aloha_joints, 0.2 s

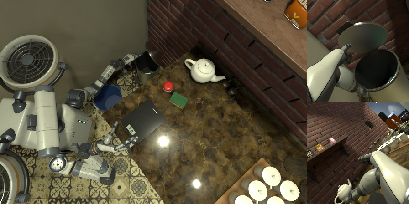R joints 64 13 -33 140 6 -88 117, 410 14 1003, 53 85 8, 80 -53 30, 96, tips 15 -12 123, 21 106 124, 4 106 125, -13 107 122, -28 104 102. L joints -5 24 62 76 40 -39 -23, 296 653 459, 31 23 -92, -60 -70 -38, 96, tips 12 2 125, 26 -144 97, 3 -106 126, -14 -106 122, -28 -105 102. Torso joints 235. Camera 551 -19 1697, -4 25 -97, 99 12 -1
[-0.093, 0.418, 1.087, 1.326, 0.692, -0.685, -0.402, 1.00, 0.012, 0.002, 0.125, 0.026, -0.144, 0.097, 0.003, -0.106, 0.126, -0.014, -0.106, 0.122, -0.028, -0.105, 0.102, 1.126, 0.234, -0.577, 2.449, 0.100, -1.534, 2.039, 1.00, 0.015, -0.012, 0.123, 0.021, 0.106, 0.124, 0.004, 0.106, 0.125, -0.013, 0.107, 0.122, -0.028, 0.104, 0.102, 0.235]

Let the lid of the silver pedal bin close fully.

[-0.161, 0.366, 1.113, 1.354, 0.691, -0.737, -0.422, 1.00, 0.011, 0.012, 0.123, 0.026, -0.143, 0.097, 0.003, -0.107, 0.126, -0.014, -0.106, 0.122, -0.028, -0.104, 0.102, 1.126, 0.233, -0.577, 2.448, 0.100, -1.535, 2.039, 1.00, 0.015, -0.012, 0.123, 0.021, 0.106, 0.124, 0.004, 0.106, 0.125, -0.013, 0.107, 0.122, -0.028, 0.104, 0.102, 0.235]
